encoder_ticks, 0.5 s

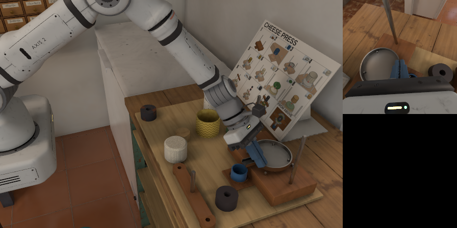R joints 16 50 92 -79 26 -66, 702 -285 86, 35 -55 -76, -86 -52 -2, 2. Torso joints 584. Camera 274 -793 694, 26 77 -58, 95 -33 -1
2232,2612,3100,1145,2342,1296,2,584

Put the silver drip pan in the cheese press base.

2231,2622,3098,1130,2341,1314,17,584
